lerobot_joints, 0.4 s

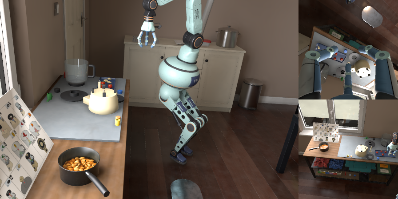R joints 108 18 100 11 66 -61, -145 -450 336, 1 0 -100, 62 -78 0, 60, tips 0 -38 147, 33 19 147, -33 19 147. Torso joints 206. Base. Camera 863 -1877 694, -51 77 -39, 81 58 9
{"j1.pos": 108.3, "j2.pos": 17.6, "j3.pos": 99.9, "j4.pos": 10.9, "j5.pos": 66.2, "j6.pos": -61.4, "grip.pos": 42, "thumb_x.pos": 0.0, "thumb_y.pos": -37.9, "thumb_z.pos": 146.8, "index_x.pos": 32.6, "index_y.pos": 19.0, "index_z.pos": 146.5, "middle_x.pos": -33.1, "middle_y.pos": 19.2, "middle_z.pos": 146.9, "t1.pos": 206.5, "forward.pos": 0.0, "left.pos": 0.0, "turn_left.pos": 0.0}

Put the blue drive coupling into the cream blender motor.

{"j1.pos": 108.3, "j2.pos": 17.8, "j3.pos": 99.7, "j4.pos": 10.8, "j5.pos": 66.2, "j6.pos": -61.4, "grip.pos": 42, "thumb_x.pos": 0.0, "thumb_y.pos": -37.9, "thumb_z.pos": 146.9, "index_x.pos": 32.9, "index_y.pos": 19.2, "index_z.pos": 146.6, "middle_x.pos": -33.4, "middle_y.pos": 19.5, "middle_z.pos": 146.9, "t1.pos": 206.5, "forward.pos": -5.3, "left.pos": -11.7, "turn_left.pos": 0.0}
